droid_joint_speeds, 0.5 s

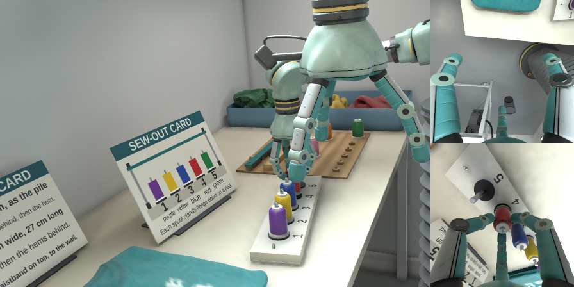R joints 75 43 -76 107 -140 119 114, 479 -217 91, 0 0 -100, 4 100 0, 36, tips 0 -25 147, 22 13 146, -24 13 147. L joints 115 42 -99 74 -121 130 -105, 554 319 321, 0 0 -100, 0 -100 0, 142, tips 0 82 147, 71 -41 147, -71 -41 147. Torso joints 322. Camera 753 822 506, -9 -95 -29, -99 12 -11

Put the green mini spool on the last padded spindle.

[0.03, 0.51, 0.10, 0.43, 0.14, 0.07, -0.06, 0.68, 0.000, -0.008, 0.001, 0.006, 0.004, 0.001, -0.003, 0.003, 0.000, 0.00, 0.00, 0.00, 0.00, 0.00, 0.00, 0.00, 0.00, 0.000, 0.000, 0.000, 0.000, 0.000, 0.000, 0.000, 0.000, 0.000, 0.000]
